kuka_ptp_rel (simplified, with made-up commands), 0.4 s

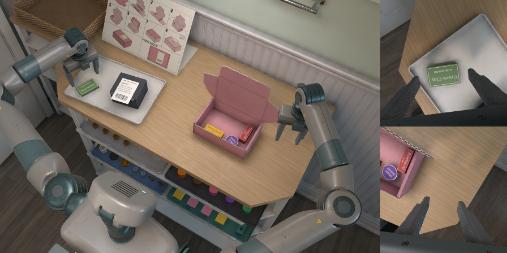R joints 103 35 -85 81 -80 104 -152, 673 -236 1023, -2 2 -100, 34 -94 -2, 60. L joints 113 78 -104 98 -95 97 -91, 528 613 941, 6 17 -98, 94 -34 -1, 104. Torso joints 599. Base. Camera -110 -291 2224, 45 27 -85, 54 -84 2

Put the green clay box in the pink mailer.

R: PTP_REL {A1 0.00, A2 0.07, A3 0.01, A4 0.08, A5 0.01, A6 -0.01, A7 0.01}
L: PTP_REL {A1 -3.76, A2 0.68, A3 -1.36, A4 1.15, A5 -1.75, A6 -4.96, A7 1.28}
L: GRIP(99.0)
